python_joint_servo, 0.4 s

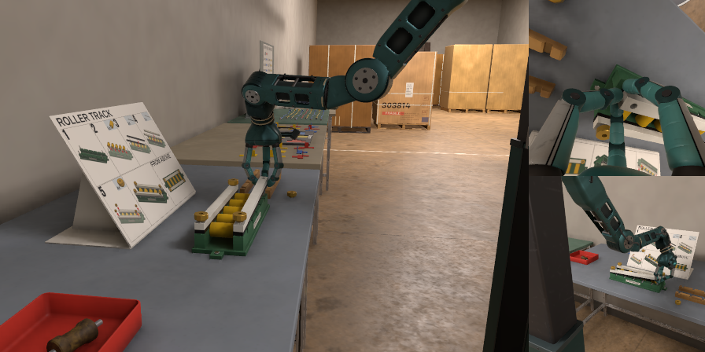R joints 21 30 63 -32 -86 -105, 502 -204 73, -2 13 -99, 11 99 13, 7, tips 0 0 145, 15 9 152, -15 8 152. Torso joints 826. Base. Camera 442 895 349, 5 -97 -23, -100 -5 0
arm.servo_j([0.361, 0.524, 1.097, -0.561, -1.507, -1.832])
arm.gripper.move(0.007)
arm.move_thumb(0.000, 0.000, 0.145)
arm.move_index(0.015, 0.009, 0.152)
arm.move_middle(-0.015, 0.008, 0.152)
torso.move(0.826)
base.move(0.000, 0.000, 0.000)

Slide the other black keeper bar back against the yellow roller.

arm.servo_j([0.389, 0.517, 1.075, -0.510, -1.460, -1.835])
arm.gripper.move(0.005)
arm.move_thumb(0.000, 0.002, 0.144)
arm.move_index(-0.016, -0.004, 0.132)
arm.move_middle(0.014, -0.005, 0.132)
